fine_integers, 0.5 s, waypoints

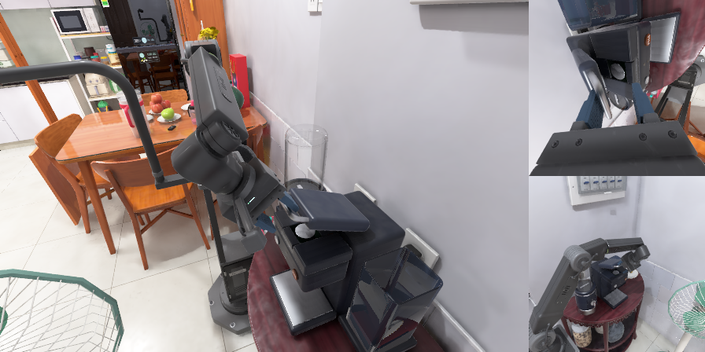R 498 37 327, 0 63 -78, 1 -78 -63, 46. Camera 806 -84 634, -79 25 -57, 33 94 -4
49784,3684,32680,-24596,-84,38,4588

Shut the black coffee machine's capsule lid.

49775,2044,26589,-22859,-37,44,4576
